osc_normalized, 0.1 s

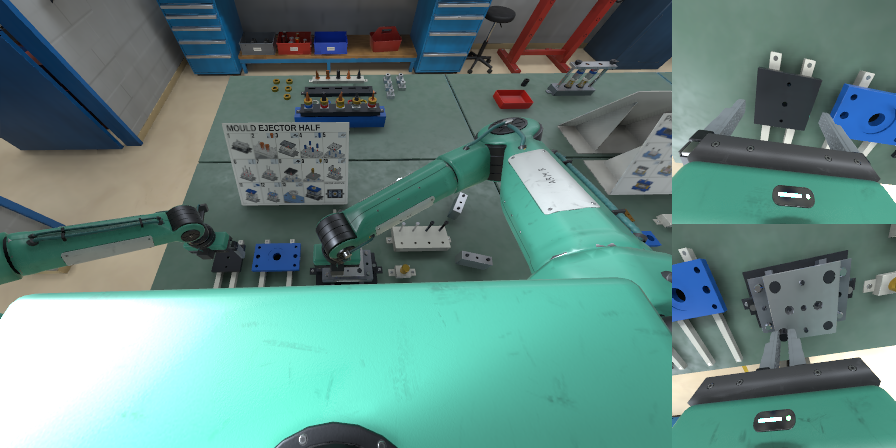R 318 -8 132, -1 0 -100, -1 -100 0, 12. L 396 359 61, 0 -1 -100, 0 -100 1, 110. Base. Head -2 61. Camera 120 0 750, 48 -1 -88, -3 -100 0

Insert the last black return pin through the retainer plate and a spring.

[0.000, 0.000, -0.015, 0.000, 0.000, 0.000, 0.99, 0.000, 0.000, 0.000, 0.000, 0.000, 0.000, -1.00, 0.000, 0.000, 0.000, 0.000, 0.000]
